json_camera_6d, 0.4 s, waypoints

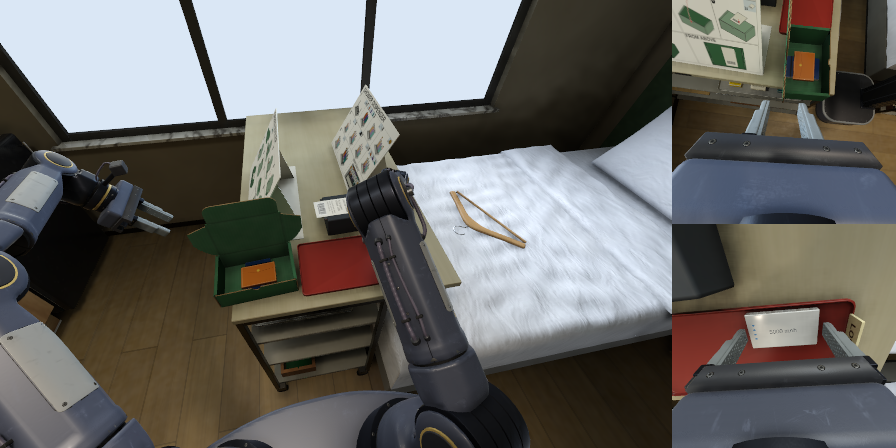R 152 41 910, 0 68 73, 98 -13 13, 110. L -425 0 692, 59 43 68, 24 71 -66, 40. Base. Head -12 47. Camera 728, 0 -68 -73
{"right": {"position": [0.152, 0.041, 0.910], "rotation": [-0.185, -0.719, 0.670, 0.983, -0.133, 0.129], "gripper": 0.110}, "left": {"position": [-0.425, 0.000, 0.692], "rotation": [0.771, -0.554, -0.316, 0.240, 0.711, -0.661], "gripper": 0.040}, "base": [0.000, 0.000, 0.000], "head": [-0.210, 0.820]}

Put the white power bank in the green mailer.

{"right": {"position": [0.151, 0.050, 0.920], "rotation": [-0.185, -0.719, 0.670, 0.983, -0.133, 0.128], "gripper": 0.110}, "left": {"position": [-0.425, 0.000, 0.692], "rotation": [0.770, -0.554, -0.316, 0.240, 0.711, -0.661], "gripper": 0.040}, "base": [0.000, 0.000, 0.000], "head": [-0.211, 0.820]}
